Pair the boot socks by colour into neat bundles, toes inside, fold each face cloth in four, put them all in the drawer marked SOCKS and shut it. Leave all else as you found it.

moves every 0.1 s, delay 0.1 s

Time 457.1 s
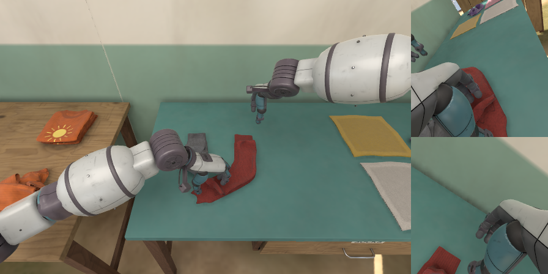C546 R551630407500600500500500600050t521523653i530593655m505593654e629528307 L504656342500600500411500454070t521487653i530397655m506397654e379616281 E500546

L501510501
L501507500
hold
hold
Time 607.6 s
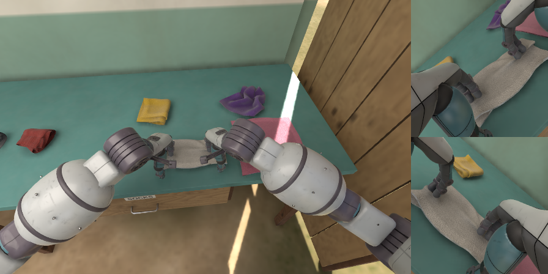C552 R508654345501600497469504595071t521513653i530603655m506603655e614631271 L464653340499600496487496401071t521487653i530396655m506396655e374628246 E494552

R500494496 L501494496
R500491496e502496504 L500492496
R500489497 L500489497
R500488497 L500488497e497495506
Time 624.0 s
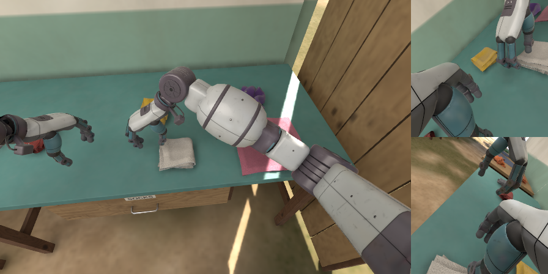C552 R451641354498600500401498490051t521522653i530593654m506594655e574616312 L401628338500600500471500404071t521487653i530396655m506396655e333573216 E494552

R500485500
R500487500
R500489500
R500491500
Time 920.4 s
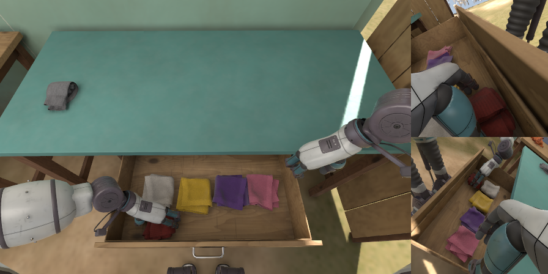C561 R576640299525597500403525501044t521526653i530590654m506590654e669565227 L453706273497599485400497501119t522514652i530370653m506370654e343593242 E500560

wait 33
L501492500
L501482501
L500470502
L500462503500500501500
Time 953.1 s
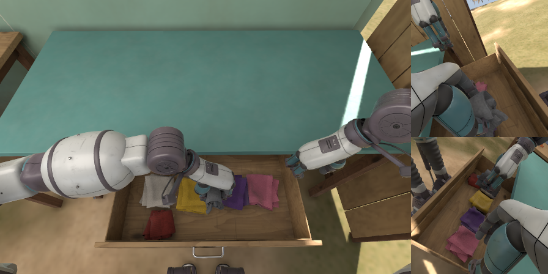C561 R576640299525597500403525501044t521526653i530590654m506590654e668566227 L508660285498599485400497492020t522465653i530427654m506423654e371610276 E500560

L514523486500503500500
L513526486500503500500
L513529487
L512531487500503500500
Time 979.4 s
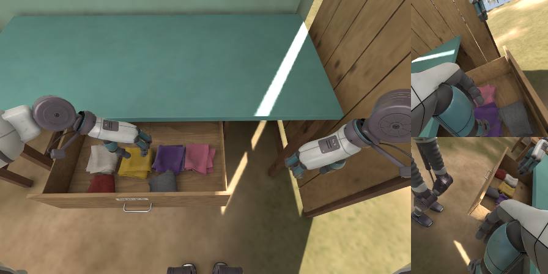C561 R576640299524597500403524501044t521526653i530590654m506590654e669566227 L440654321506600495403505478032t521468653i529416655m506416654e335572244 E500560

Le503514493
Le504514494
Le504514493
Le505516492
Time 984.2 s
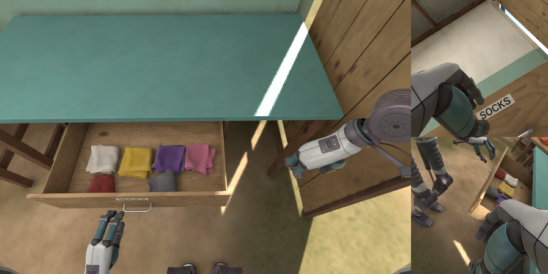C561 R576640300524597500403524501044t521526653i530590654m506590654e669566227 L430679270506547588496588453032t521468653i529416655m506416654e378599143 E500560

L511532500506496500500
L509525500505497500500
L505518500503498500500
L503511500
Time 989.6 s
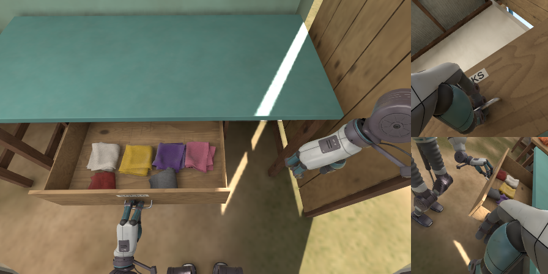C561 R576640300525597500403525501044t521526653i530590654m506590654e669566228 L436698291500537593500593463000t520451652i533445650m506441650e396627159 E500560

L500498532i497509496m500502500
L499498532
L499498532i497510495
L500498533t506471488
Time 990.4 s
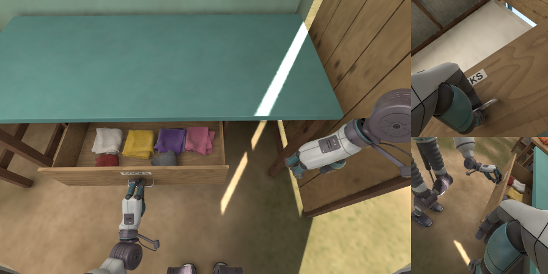C561 R576640300525597500403525501044t521526653i530590654m506590654e669566228 L436698311500537593500593463000t518452652i531445651m507442650e398635170 E500560

L500499532i497508496
L501499532i496506497
L501499532
L501499533
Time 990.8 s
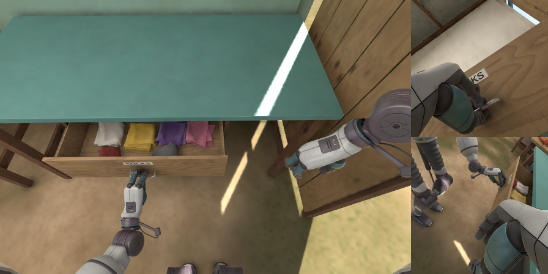C561 R576640300525597500403525501044t521526653i530590654m506590654e669566228 L436698320500537593500593463000t519452652i533447650m507442650e400638175 E500560

L500498533i498509495
L500498533
L500498532i499510495
L500498532
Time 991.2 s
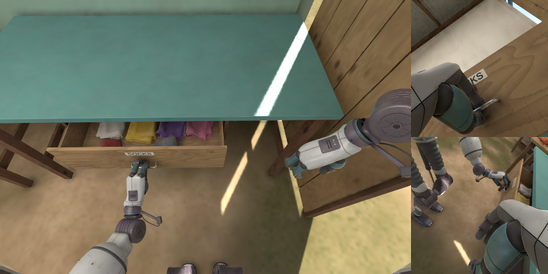C561 R576640300525597500403525501044t521526653i530590654m506590654e669566228 L436698330500537593500593463000t517452652i530445650m507442650e402641182 E500560

L500498532
L499498530
L499498528
L499498525
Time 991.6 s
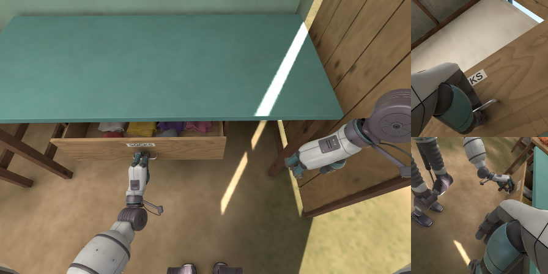C561 R576640300525597500403525501044t521526653i530590654m506590654e669566228 L436698340500537593500593463000t516453652i527446650m507442650e403645190 E500560

L499499523
L500498520
L500498518
L500498515
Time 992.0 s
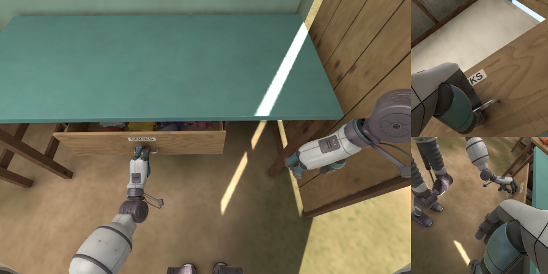C561 R576640300525597500403525501044t521526653i530590654m506590654e669566228 L436698346500537593500593463000t516453652i527445650m507442650e404646194 E500560

L500499512
hold
hold
hold
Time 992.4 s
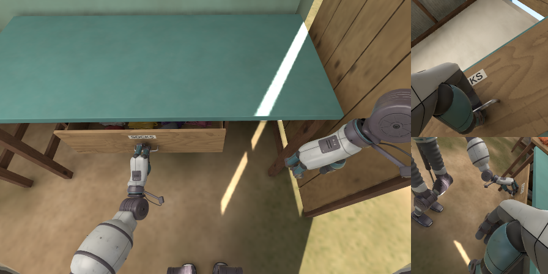C561 R576640300525597500403525501044t521526653i530590654m506590654e669566228 L436698348500537593500593463000t516453652i527445650m507442650e404646195 E500560

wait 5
L500498510
L500498511
L500499513
L500499514
L500498515
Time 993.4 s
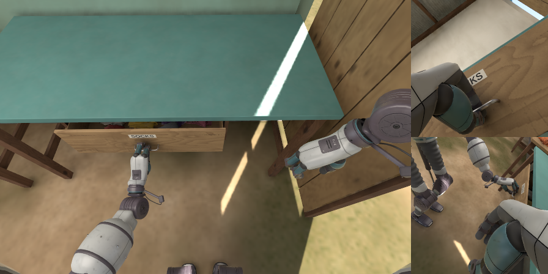C561 R576640300525597500403525501044t521526653i530590654m506590654e669566228 L436698349500537593500593463000t516453652i527445650m507442650e405647196 E500560

L500498515
L500499515
L500499514
L500498514
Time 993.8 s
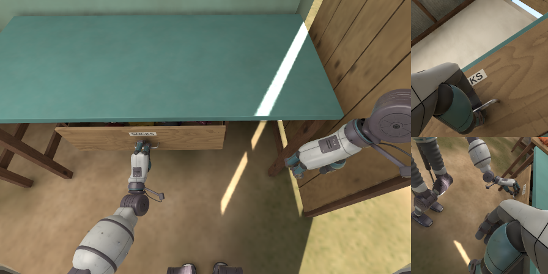C561 R576640300525597500403525501044t521526653i530590654m506590654e669566228 L436698352500537593500593463000t516453652i527445650m507442650e405647198 E500560

L500498514
L500499515
L500499515
L500498515
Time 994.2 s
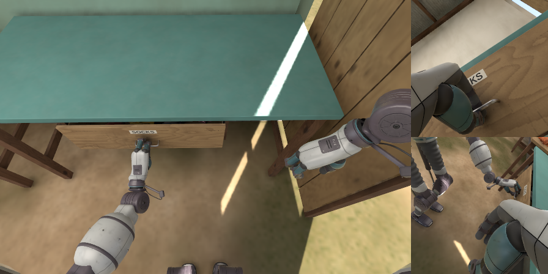C561 R576640300525597500403525501044t521526653i530590654m506590654e669566228 L436698354500537593500593463000t516453652i527445650m507442650e405648200 E500560

L500498514
L500499514
L500499514
L500498515
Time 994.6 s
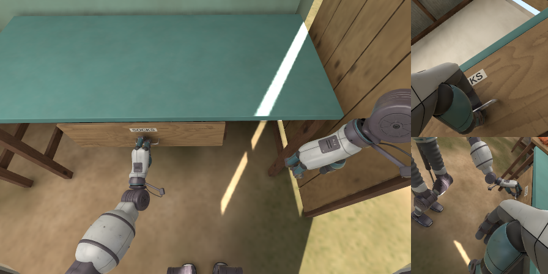C561 R576640300525597500403525501044t521526653i530590654m506590654e669566228 L436698357500537593500593463000t516453652i527445650m507442650e406648202 E500560

L501498515
L501499515
L500499514
L500498513
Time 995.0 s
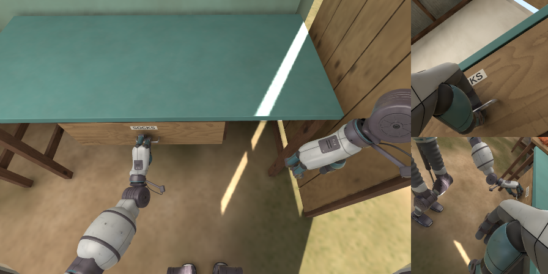C561 R576640300525597500403525501044t521526653i530590654m506590654e669566228 L436698359500537593500593463000t516453652i527445650m507442650e406649205 E500560

L501498513
L501499513
L501499512
L501498512
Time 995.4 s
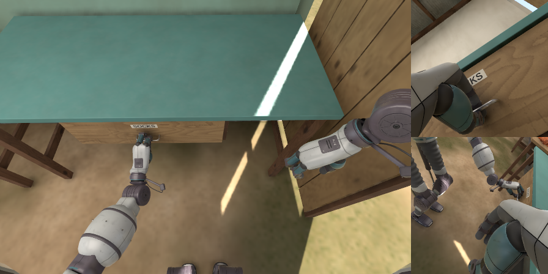C561 R576640300525597500403525501044t521526653i530590654m506590654e669566228 L436698361500537593500593463000t516453652i527445650m507442650e407649206 E500560

L501498512
L501499512
L501499512
L501498512
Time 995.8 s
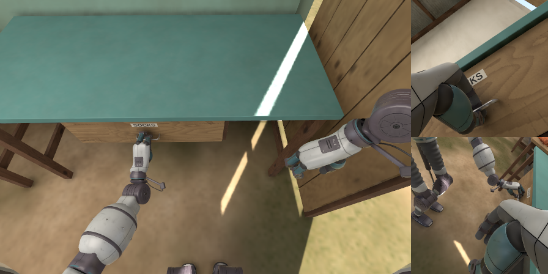C561 R576640300525597500403525501044t521526653i530590654m506590654e669566228 L436698362500537593500593463000t516453652i527446650m507442650e407649207 E500560

L501499513
L501499514
L500501501500500500500
hold
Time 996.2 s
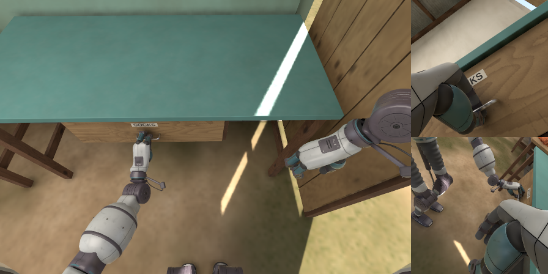C561 R576640300525597500403525501044t521526653i530590654m506590654e669566228 L436698362500537593500593463000t516452652i527445651m507441651e407649207 E500560

hold
Lm500503499
hold
Lt507475491i502509496m500502499
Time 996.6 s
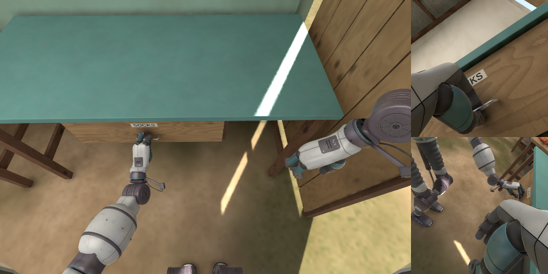C561 R576640300525597500403525501044t521526653i530590654m506590654e669566228 L436698362500537593500593463000t516452652i527444651m507441651e407649207 E500560

L501500502t503490497i501503498m500501499
L501500501t500501500i499500500m500499500
L501500499i498500500
Lt500501500i499499500m500499500
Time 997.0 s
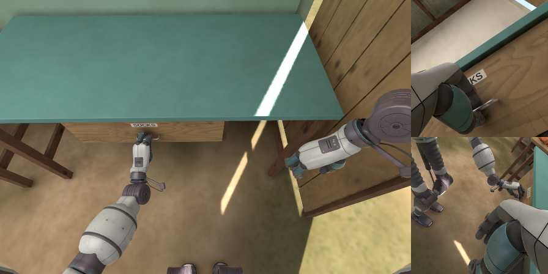C561 R576640300525597500403525501044t521526653i530590654m506590654e669566227 L436698361500537593500593463000t515455653i527444651m506440651e407649206 E500560

L500500499t501500500i499498500m500498500
Lt501502500i499497500m500497500
L500500498t502505500i499488501m500490502
Lt504509500i499480502m500483503
L500499498t504511500i502475502m500486502
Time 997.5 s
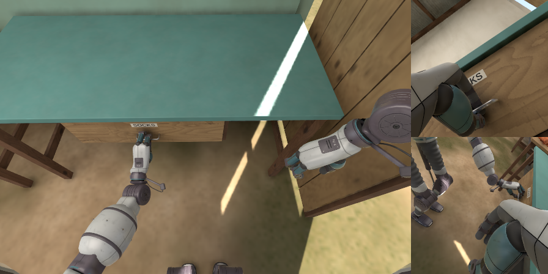C561 R576640299524597500403524501044t521526653i530590654m506590654e669566227 L436698360500537593500593463006t517459653i526434651m506431651e407649205 E500560

L500499499t504512500i504473502m500484502
L499499500t502512500i505471501m500480502
L499499500t502509501i505472502m499477502
L500498501t501505501i504476502m499478502
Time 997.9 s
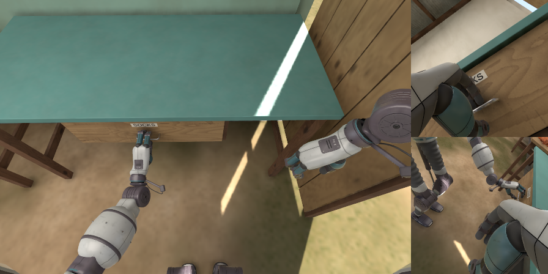C561 R576640300525597500403525501044t521526653i530590654m506590654e669566227 L436699358500537593500593463041t521473653i531411651m506412653e407649204 E500560

L500497503m499483502
L500497504i501484502
L500498504i501487502m500492502
L500498504i500489502m500494502
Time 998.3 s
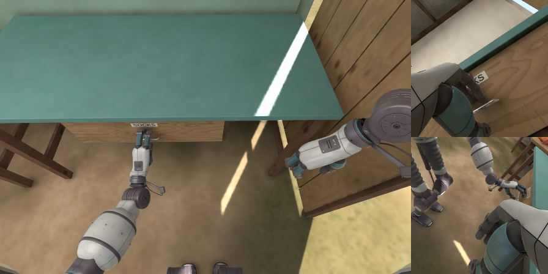C561 R576640300525597500403525501044t521526653i530590654m506590654e669566227 L436699357500537593500593463053t521475654i532403653m506401654e407649203 E500560

L499498504i499491502m500497502
Li499493502m500499502
Li498494502m500501502
L499498505i498495501m500502501
Li498495501m500503501
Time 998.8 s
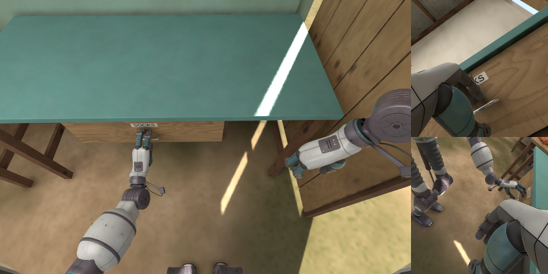C561 R576640300524597500403524501044t521526653i530590654m506590654e669566228 L436698357500536593500593464051t521475654i531404655m506403655e406649203 E500560

Lt500503499i498491500m500499500
L498500500t500507500i498487500m500495500
L498499493t500510500i498483499m500490499
L498499483t500511500i499481498m500491499
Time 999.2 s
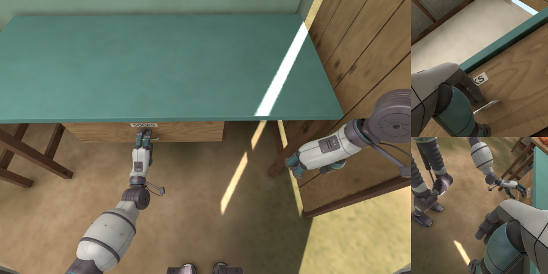C561 R576640300524597500403524501044t521526653i530590654m506590654e669566227 L436698356501536593500593464059t521479653i529399655m505401656e406648201 E500560

L498499473t500511500i500490499m500492499
L498499467i501501500
L498498468i501506501m500498500
L498498469
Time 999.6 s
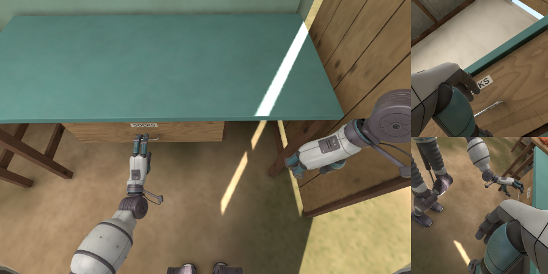C561 R576640300524597500403524501044t521526653i530590654m506590654e669566227 L435698345500537593500593463082t521491653i529387654m505391655e404645191 E500560

L497497469i500503500e492490476
L497497469e491489476
L497497469i500501500e492489477
L497497469e494488477
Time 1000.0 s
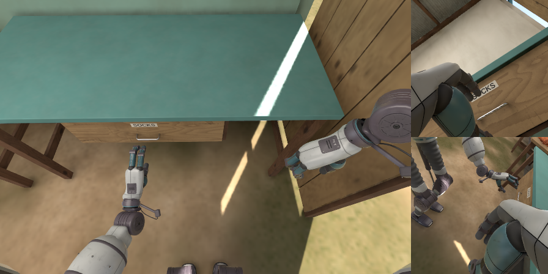C561 R576640299524597500403524501044t521526653i530590654m506590654e669565227 L434696331500537593500593463080t521492653i529392655m505391655e401641180 E500560

L497496469e494487477
L497496473e494488480
L497498477e495490483
L498497484e497493488
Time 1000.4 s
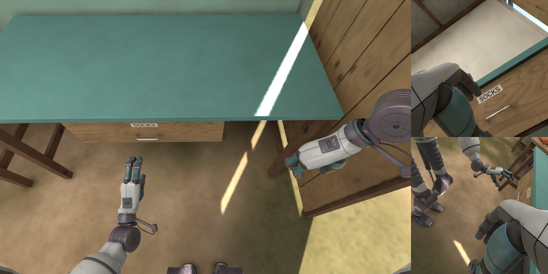C561 R576640300524597500403524501044t521526653i530590654m506590654e669566227 L433695319500537593500593463080t521492653i529392655m505391655e399636171 E500560

L499498488e498495492
Le499497496
L500500498
hold
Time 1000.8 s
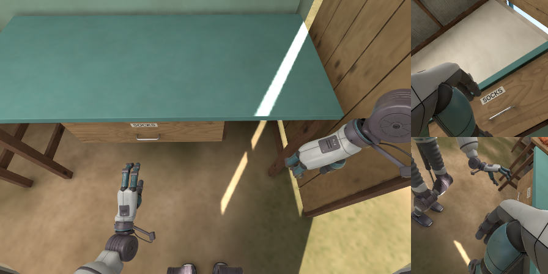C561 R576640300524597500403524501044t521526653i530590654m506590654e669566227 L433694315500537593500593463080t521492653i529392655m505391655e398634169 E500560

hold
hold
hold
hold
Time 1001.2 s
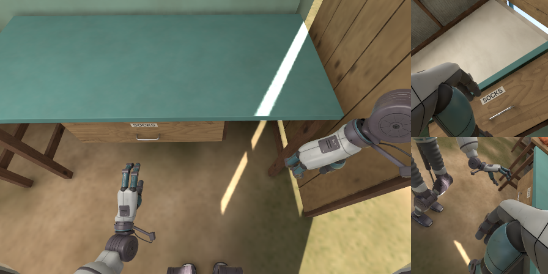C561 R576640300525597500403525501044t521526653i530590654m506590654e669566227 L433694315500537593500593463080t521492653i529392655m505391655e398634169 E500560

hold
hold
hold
hold
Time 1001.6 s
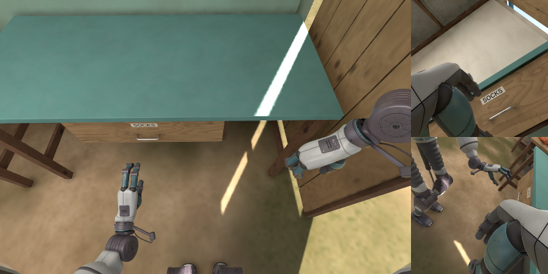C561 R576640300525597500403524501044t521526653i530590654m506590654e669566227 L433694315500537593500593463080t521492653i529392655m505391655e398634169 E500560

done
